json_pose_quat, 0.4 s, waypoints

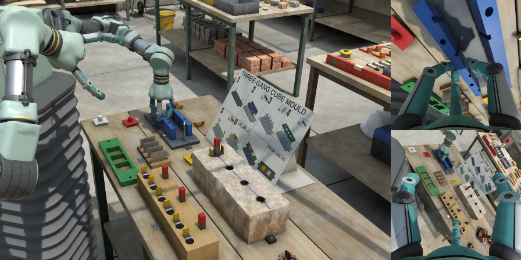R 358 -68 467, 19 79 -58, 97 -23 2, 142, tips 0 -82 147, 71 41 147, -71 41 147. L 344 441 64, -5 -4 -100, 77 64 -6, 14, tips 0 27 147, 7 -6 147, -7 -6 147. Base. Camera 833 -959 831, -21 85 -49, 97 24 0
{"right": {"position": [0.358, -0.068, 0.467], "rotation": [0.280, -0.693, -0.556, -0.365], "gripper": 0.142, "thumb": [0.000, -0.082, 0.147], "index": [0.071, 0.041, 0.147], "middle": [-0.071, 0.041, 0.147]}, "left": {"position": [0.344, 0.441, 0.064], "rotation": [0.013, -0.423, -0.906, 0.029], "gripper": 0.014, "thumb": [0.000, 0.027, 0.147], "index": [0.007, -0.006, 0.147], "middle": [-0.007, -0.006, 0.147]}, "base": [0.000, 0.000, 0.000]}

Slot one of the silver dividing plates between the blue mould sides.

{"right": {"rotation": [0.281, -0.693, -0.555, -0.365]}, "left": {"position": [0.343, 0.441, 0.104], "gripper": 0.046, "thumb": [0.000, 0.035, 0.147], "index": [0.025, -0.014, 0.147], "middle": [-0.024, -0.014, 0.146]}}
